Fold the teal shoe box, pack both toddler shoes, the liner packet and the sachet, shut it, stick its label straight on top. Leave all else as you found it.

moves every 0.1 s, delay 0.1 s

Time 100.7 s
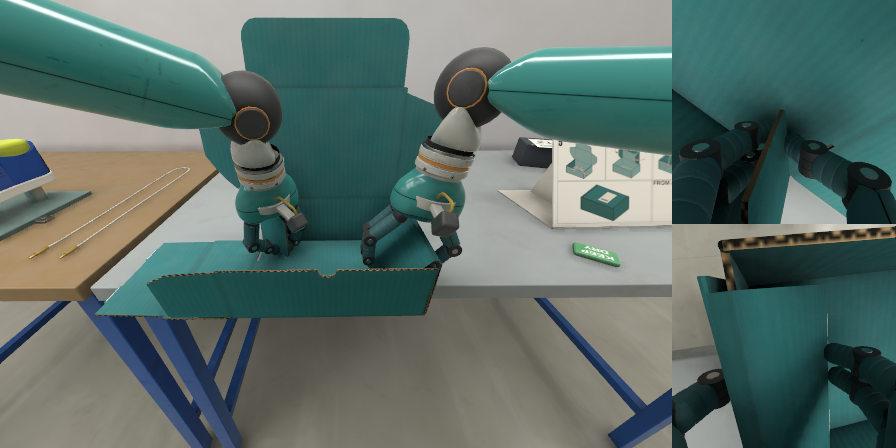C531 R529557323482598501402482503059t500464640i512538642m488543647e597499275 L481562339496596528422515439000t500507643i512492644m488494645e423480285 E500532

R500501502
hold
Rt500500499
hold
R500503502
hold
R500503501i500498499
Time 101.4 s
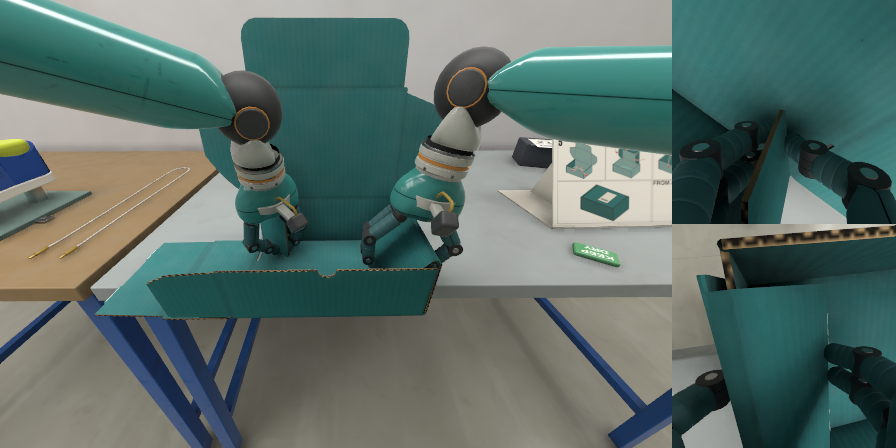C531 R529557323482598501402482503059t500465639i512538641m488543647e597499275 L481562339496596528422515439000t500507643i512492644m488494645e423480285 E500532

Ri500498499m500499500
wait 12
Rm500499500
hold
R501502502499500499500
R501502503498499498500
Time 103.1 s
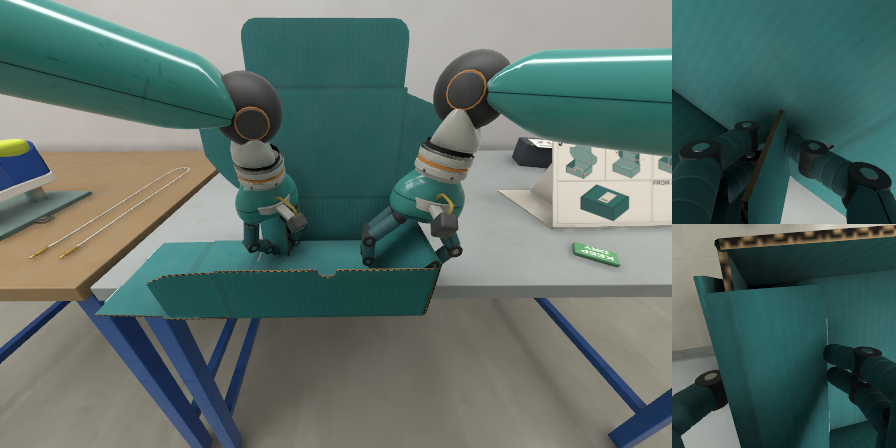C531 R529557323482598501402482504058t500465639i512537640m488543647e597499275 L481562339496596528422515439000t500507643i512492644m488494645e423480285 E500532

R501502503497499498500
R502502503496499498500
R502502503496499498500
R502502503496499498500
